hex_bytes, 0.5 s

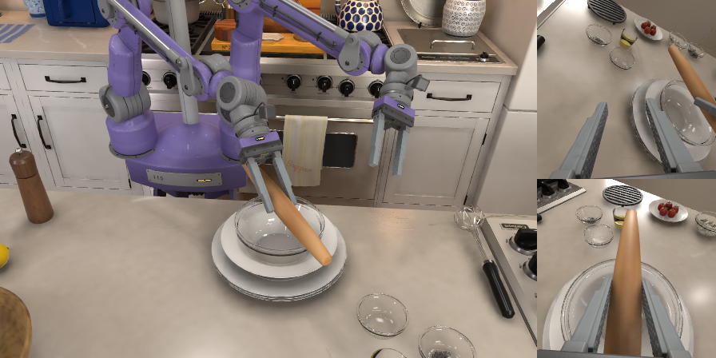R 26 516 685, 35 59 -73, -90 -1 -43, 36. L 237 485 770, -22 58 -79, -87 -48 -11, 48. Camera 661, 0 56 83, 100 -1 0

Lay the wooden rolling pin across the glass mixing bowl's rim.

788807856800800800FC1800800800800800800660
